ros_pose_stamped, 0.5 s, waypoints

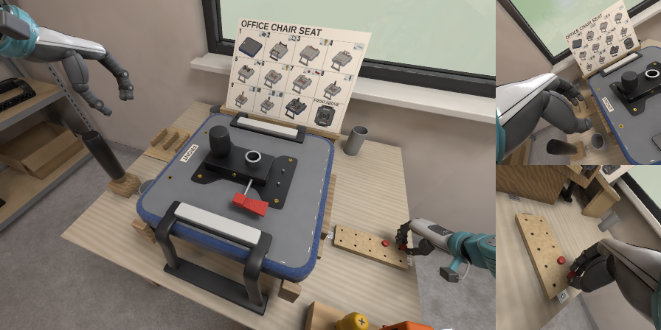R 319 -478 50, 0 0 -100, 100 0 0, 11, tips 15 33 125, 24 60 126, 7 59 125. L 552 189 419, -9 -20 -98, -92 39 0, 41, tips 15 -19 124, 23 -74 125, 6 -75 126. Base. Camera 152 -11 646, 66 -9 -75, -14 -99 0
right_pose: {position: {x: 0.3192, y: -0.4784, z: 0.0505}, orientation: {x: -0.706, y: -0.708, z: 0.000, w: 0.003}}
right_gripper: {position: 0.0109}
right_thumb: {thumb_x: 0.0149, thumb_y: 0.0332, thumb_z: 0.1246}
right_index: {index_x: 0.0236, index_y: 0.0595, index_z: 0.1257}
right_middle: {middle_x: 0.0067, middle_y: 0.0586, middle_z: 0.1254}
left_pose: {position: {x: 0.5520, y: 0.1889, z: 0.4193}, orientation: {x: 0.548, y: -0.829, z: 0.059, w: 0.094}}
left_gripper: {position: 0.0406}
left_thumb: {thumb_x: 0.0150, thumb_y: -0.0190, thumb_z: 0.1239}
left_index: {index_x: 0.0234, index_y: -0.0743, index_z: 0.1253}
left_middle: {middle_x: 0.0058, middle_y: -0.0748, middle_z: 0.1257}
base: {forward: 0.0000, left: 0.0000, turn_left: 0.000}

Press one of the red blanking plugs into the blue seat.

right_pose: {position: {x: 0.3443, y: -0.4422, z: 0.1260}, orientation: {x: -0.685, y: -0.728, z: 0.000, w: 0.002}}
right_gripper: {position: 0.0000}
right_thumb: {thumb_x: 0.0158, thumb_y: 0.0382, thumb_z: 0.1235}
right_index: {index_x: 0.0231, index_y: 0.0571, index_z: 0.1248}
right_middle: {middle_x: 0.0067, middle_y: 0.0567, middle_z: 0.1244}
left_pose: {position: {x: 0.5519, y: 0.1890, z: 0.4193}, orientation: {x: 0.548, y: -0.829, z: 0.059, w: 0.094}}
left_thumb: {thumb_x: 0.0154, thumb_y: -0.0193, thumb_z: 0.1239}
left_index: {index_x: 0.0234, index_y: -0.0742, index_z: 0.1253}
left_middle: {middle_x: 0.0058, middle_y: -0.0747, middle_z: 0.1257}
base: {forward: -0.0002, left: -0.0001, turn_left: 0.000}
